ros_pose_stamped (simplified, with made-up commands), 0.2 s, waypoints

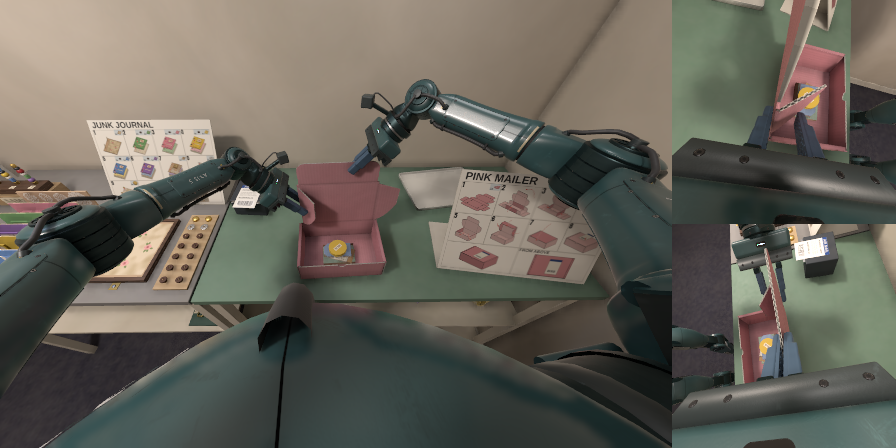R 569 -131 279, 7 64 -76, 99 -10 0, 2. L 568 9 161, -9 -69 -72, -99 12 1, 30. Base. Head -9 50. Camera 105 -12 627, 63 -10 -77, -16 -99 0
right_pose: {position: {x: 0.5686, y: -0.1311, z: 0.2787}, orientation: {x: -0.697, y: -0.629, z: -0.257, w: 0.230}}
right_gripper: {position: 0.0023}
left_pose: {position: {x: 0.5684, y: 0.0094, z: 0.1607}, orientation: {x: 0.614, y: -0.693, z: 0.248, w: 0.285}}
left_gripper: {position: 0.0302}
base: {forward: 0.0000, left: 0.0000, turn_left: 0.000}
head: {pan: -0.159, tilt: 0.877}

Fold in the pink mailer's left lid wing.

right_pose: {position: {x: 0.5676, y: -0.1292, z: 0.2780}, orientation: {x: -0.701, y: -0.624, z: -0.259, w: 0.229}}
right_gripper: {position: 0.0000}
left_pose: {position: {x: 0.5750, y: 0.0003, z: 0.1627}, orientation: {x: 0.613, y: -0.691, z: 0.251, w: 0.288}}
left_gripper: {position: 0.0002}
base: {forward: 0.0002, left: 0.0006, turn_left: -0.001}
head: {pan: -0.160, tilt: 0.877}
